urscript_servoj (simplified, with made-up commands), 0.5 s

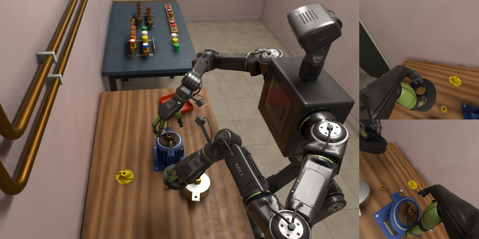R joints 65 45 -66 120 -131 78 -131, 471 -119 962, 0 0 -100, 94 35 0, 96, tips 15 -9 124, 24 101 126, 6 103 125, -10 40 66, -21 39 59. L joints 76 51 -79 132 38 -88 123, 471 138 1003, 28 -41 -87, -82 -57 0, 31, tips 15 -23 124, 24 -67 125, 6 -70 125, -10 -43 56, -22 -42 51. Torso joints 431. Base. Camera 552 734 1772, -11 -74 -66, -99 13 2
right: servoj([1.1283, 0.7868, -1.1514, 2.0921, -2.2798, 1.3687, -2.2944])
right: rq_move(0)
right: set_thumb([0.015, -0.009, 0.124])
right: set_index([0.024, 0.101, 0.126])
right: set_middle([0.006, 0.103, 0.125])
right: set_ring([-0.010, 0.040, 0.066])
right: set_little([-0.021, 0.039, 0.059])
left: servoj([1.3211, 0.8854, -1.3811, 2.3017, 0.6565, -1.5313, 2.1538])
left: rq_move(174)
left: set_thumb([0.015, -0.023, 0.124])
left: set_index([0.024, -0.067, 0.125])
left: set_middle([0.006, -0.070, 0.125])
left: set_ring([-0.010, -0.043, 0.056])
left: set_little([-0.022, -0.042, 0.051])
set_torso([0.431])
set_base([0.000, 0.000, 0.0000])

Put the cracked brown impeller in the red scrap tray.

right: servoj([1.0645, 0.7893, -1.1888, 2.0759, -2.3579, 1.3059, -2.2851])
right: rq_move(35)
right: set_thumb([0.015, -0.002, 0.125])
right: set_index([0.024, 0.099, 0.126])
right: set_middle([0.006, 0.095, 0.125])
right: set_ring([-0.010, 0.040, 0.065])
left: servoj([1.3215, 0.8856, -1.3805, 2.3021, 0.6575, -1.5314, 2.1534])
left: rq_move(213)
left: set_thumb([0.018, -0.048, 0.117])
left: set_index([0.022, -0.055, 0.122])
left: set_middle([0.006, -0.058, 0.121])
left: set_little([-0.021, -0.041, 0.051])
set_base([0.000, 0.000, -0.0004])
